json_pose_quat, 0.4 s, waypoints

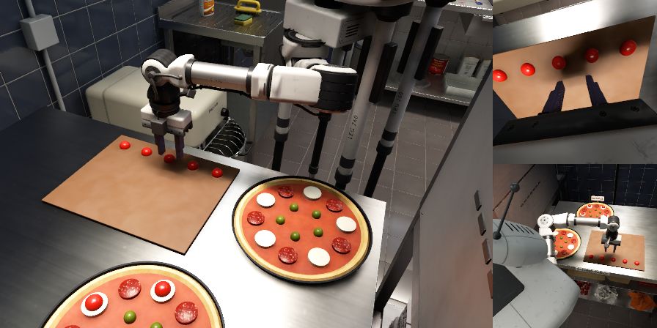R 689 -16 68, 0 1 -100, -49 87 1, 41. Base. Camera 1020 640 614, -52 -58 -63, -76 64 4
{"arm": {"position": [0.689, -0.016, 0.068], "rotation": [0.003, -0.254, 0.967, 0.004], "gripper": 0.041}, "base": [0.000, 0.000, 0.000]}

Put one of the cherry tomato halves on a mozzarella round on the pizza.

{"arm": {"position": [0.736, -0.172, 0.057], "rotation": [0.005, -0.254, 0.967, -0.002], "gripper": 0.040}}
